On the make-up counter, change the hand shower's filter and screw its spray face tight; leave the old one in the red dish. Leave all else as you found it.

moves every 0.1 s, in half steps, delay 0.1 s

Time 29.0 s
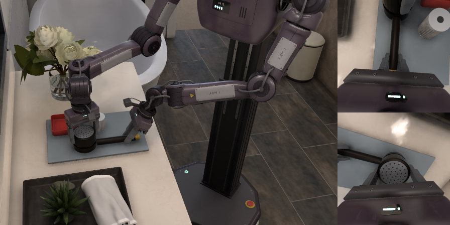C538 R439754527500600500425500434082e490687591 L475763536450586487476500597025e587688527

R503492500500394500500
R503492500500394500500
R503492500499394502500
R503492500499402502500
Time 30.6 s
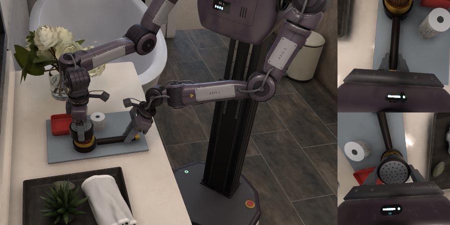C538 R437745526500600499503499400082e488685586 L475763536451586488476500597025e587688527

R443492479500594503500
R440498479500594500500
R446504481499596502500
R457514483500596503500
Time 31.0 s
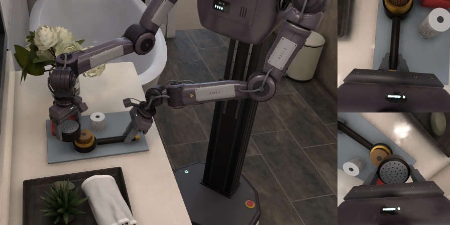C538 R425744522501600500437501423082e484681583 L475763536451586488476500597025e587688527

R470528489500594503500
R481538495500596503500
R491546498500596503500
R498546499500594503500
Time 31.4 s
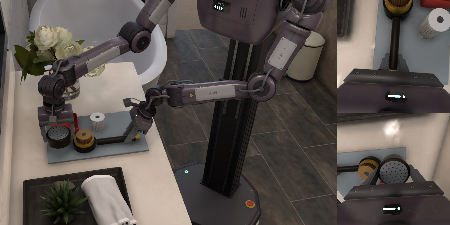C538 R418750519501600500401501485082e481678580 L475763536451586488476500597025e587688527

R502540501500578500500
R502532501500552500500
R502522501502528501500
R502514501
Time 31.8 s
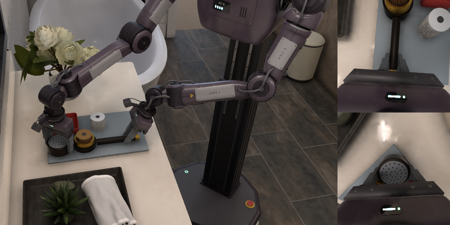C538 R418760519501600500409501541082e481677577 L475763536451586488476500597025e587688527

R502508501499502502500
R502502501
hold
hold
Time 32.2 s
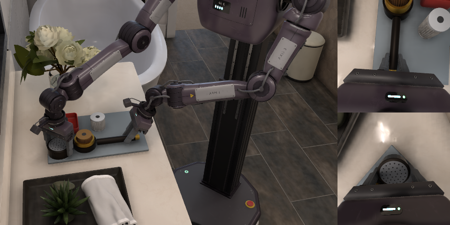C538 R417762519500600500411500545082e481676576 L475763536451586488476500597025e587688527

R504500501500500500512
hold
hold
hold
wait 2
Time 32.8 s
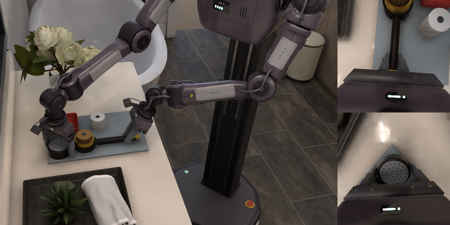C538 R418763519500600500411500545094e481676576 L475763536451586488476500597025e587688527

R502488501
R502472501
R503452503
R503430503
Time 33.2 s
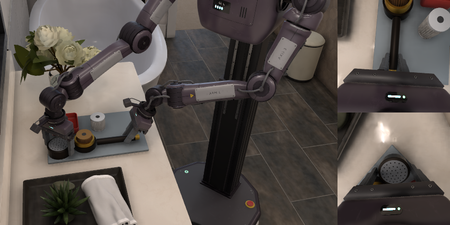C538 R418760519500600500411500545094e482677577 L475763536451586488476500597025e587688527

R513426506501508498500
R531440513501524498500
R556464523500542500500 L503512500
R579484534500556500500
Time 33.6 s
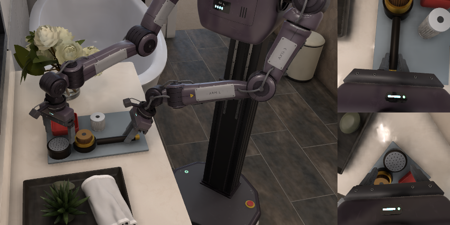C538 R421746520500600500415500553094e488683580 L475763536451586488476500597025e587688527

R582504536501554498500
R565522528501540498500
R541536516500522500477
R518542507
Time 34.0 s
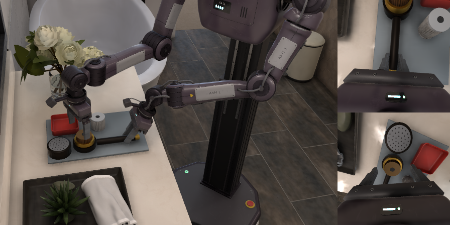C538 R436746527500600500439500580094e501691590 L475763536451586488476500597025e586688527

R506538502
R502522501
R500508500
R500502503500500500467
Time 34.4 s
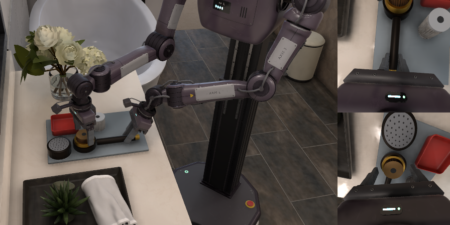C538 R439753527500600500442500582083e503692591 L475763536451586488476500597025e587688527

hold
hold
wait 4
R502492501
R504482501500502500500
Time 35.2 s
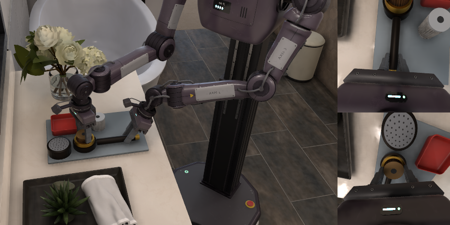C538 R439754528500600500442500581054e503692591 L475763536451586488476500597025e586688527

R503468500500514500500
R503458500500530500500
R501448498500544500500
R497448503500556500500
